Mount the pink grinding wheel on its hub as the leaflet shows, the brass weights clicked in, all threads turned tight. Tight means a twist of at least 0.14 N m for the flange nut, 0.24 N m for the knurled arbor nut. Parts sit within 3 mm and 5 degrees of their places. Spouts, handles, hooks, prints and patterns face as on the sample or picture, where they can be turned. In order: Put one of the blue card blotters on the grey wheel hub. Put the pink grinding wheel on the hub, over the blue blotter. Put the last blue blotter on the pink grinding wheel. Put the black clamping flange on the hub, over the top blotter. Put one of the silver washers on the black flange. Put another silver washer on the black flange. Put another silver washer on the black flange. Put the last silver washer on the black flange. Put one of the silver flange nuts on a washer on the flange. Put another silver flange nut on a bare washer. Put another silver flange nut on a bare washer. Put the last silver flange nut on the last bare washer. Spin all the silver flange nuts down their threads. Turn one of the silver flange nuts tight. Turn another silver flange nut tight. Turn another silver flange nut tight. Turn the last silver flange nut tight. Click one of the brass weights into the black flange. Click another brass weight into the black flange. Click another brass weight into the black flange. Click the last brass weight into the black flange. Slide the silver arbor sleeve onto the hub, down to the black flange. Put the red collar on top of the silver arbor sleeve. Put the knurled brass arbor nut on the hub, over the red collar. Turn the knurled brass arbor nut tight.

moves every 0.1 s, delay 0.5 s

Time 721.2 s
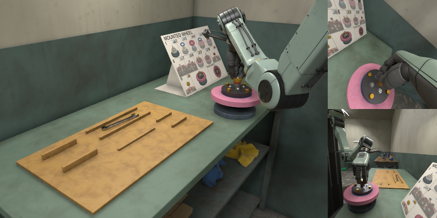C524 R572587523500600501565499576000t532557642i530568650m508576650r487552567e576562419

Rt493514492
Rt494514492
Rt493508495i498486495m500488494r500499502
Rt490489501i500503499m500500498r500498506
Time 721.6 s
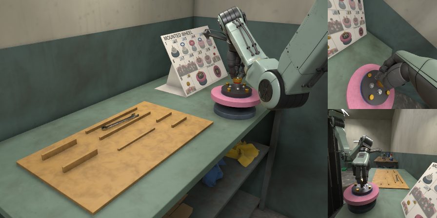C524 R573587524500600501565499576000t532558643i531568650m508575650r487552567e576562420

Rt489468505i501521502m500513500r500497509
Rt489462505i501525501m500517500r500500508
Rt488458506i501519500m500516501r500499507
Rt489470502i500507499m500507501
R501500500t497493501i500501499m500502500
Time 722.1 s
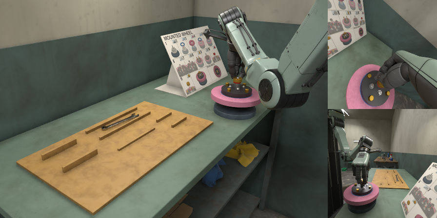C524 R573587524500600501565499576000t531557643i530568651m508572650r487552567e576562420

R501500501t501505501
R500500501t503509500i500499499
Rt502506500
Rt501503500i500499500
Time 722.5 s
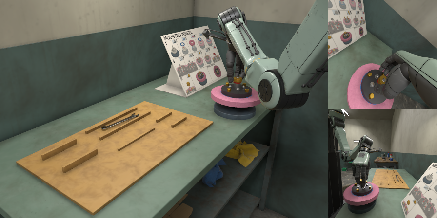C524 R572587523500600501565500576047t521523647i531591652m508588650r487550577e576562420

R499499500
Rt500502500i500499499
Ri500499499
Ri500498499m500499500
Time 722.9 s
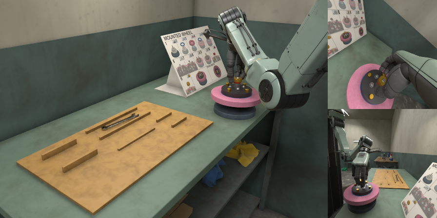C524 R573587523500600501565500576052t519519648i531591650m508590650r487548579e576562419

Rt500502500
Rt501512499i500494500m500494499r500500498
Rt500501500i500501500m500499500r500500501
Rt501510499i500495500m500495499r500500498
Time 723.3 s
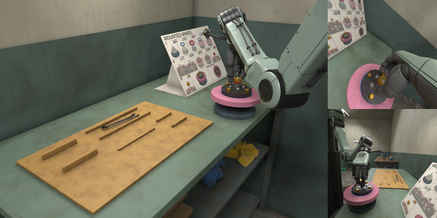C524 R572587523499600501565500576049t519521648i530590650m508590650r487548579e576562420

Rt499495501i500503501m500502501r500500501
hold
Ri500503500
Rt500497500
Rm500501500
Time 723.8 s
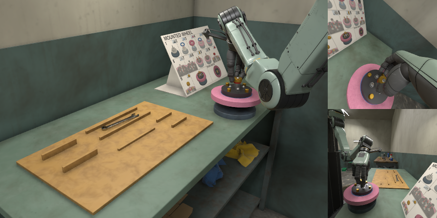C524 R572587523499600501565500576040t520528648i531587649m508587649r487548579e576562420

hold
hold
hold
R501495496499501500500t500498500i500502500m500502500
R502487493499500499500t500494500i500506500m500505500
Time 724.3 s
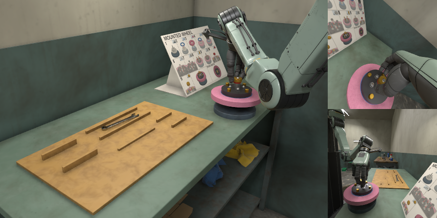C524 R572587523500600501565500576045t519524649i531588650m508588650r487548579e576562420

R502475492499498499500t500491500i500509500m500509500
R501467492500495500500t500489500i500510500m500510500
R502468488500490500500t500489500i500511500m500511500
R502475482499485500500t500489500i500511500m500511500
R502483479499483500500t500489500i500511500m500511500
R503489479500483500500t500488500i500511500m500511500
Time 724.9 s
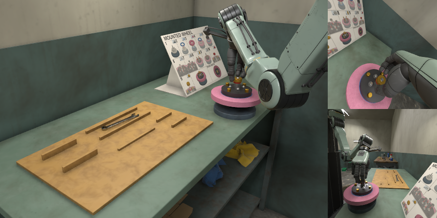C524 R573584522500600500566500576050t519522649i531591650m508591650r487548579e576562420

R502493479500483500500
R502493479499483500500
R502493479499483500500
R502494479500483501500
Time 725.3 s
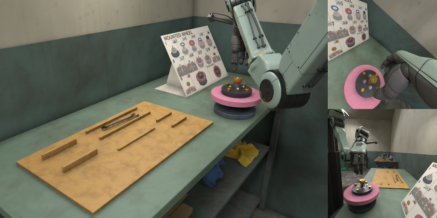C524 R573571516500600500554500584076t519509649i531604650m508604650r487548579e577563419

R502494480500483501500
R503494480499483500500
R502495483499486500500
R501497488499490500500
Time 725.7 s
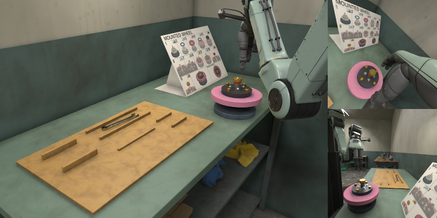C524 R574567508501600501532499595098t519497649i531615650m508615650r487548579e581566412

R501498494499495500500
hold
hold
hold
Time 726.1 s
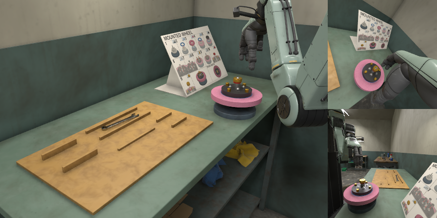C524 R575564497500600501503499600099t519496649i531615650m508615650r487548579e585569407

hold
hold
hold
hold
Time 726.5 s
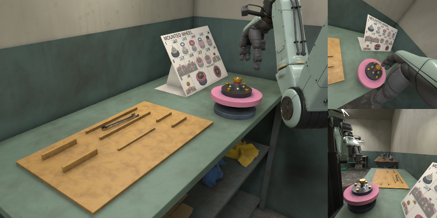C524 R576563494500600500493500600099t519496649i531615650m508615650r487548579e586569406

hold
hold
hold
hold
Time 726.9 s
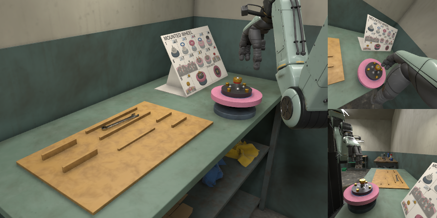C524 R576563494500600500493500600099t519496649i531615650m508615650r487548579e586569407

hold
hold
hold
hold
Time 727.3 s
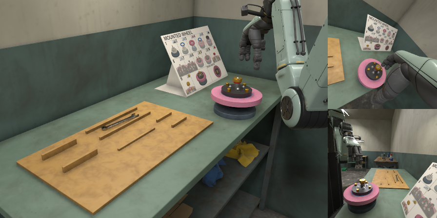C524 R576563494500600500493500600099t519496649i531615650m508615650r487548579e586569407

done
